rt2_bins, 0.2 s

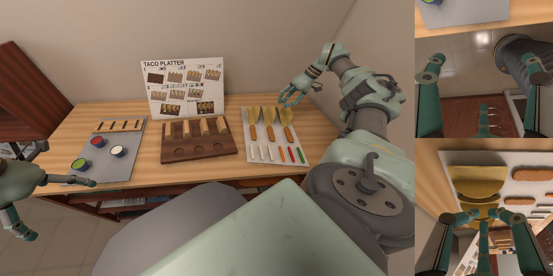R 421 -671 123, 19 29 -94, -47 87 17, 19, tips 0 -18 146, 15 8 147, -15 9 147. L 380 258 169, 0 0 -100, 0 -100 0, 142, tips 0 82 147, 71 -41 147, -71 -41 147. Base. Head -29 50. Camera 90 -42 554, 56 -30 -77, -48 -88 0

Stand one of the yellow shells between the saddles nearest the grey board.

0 128 128 128 128 128 128 221 128 128 128 128 128 128 128 128 128 128 128 128 128 128 128 0 128 128 128 128 128 128 128 128 128 113 98 131 128 128
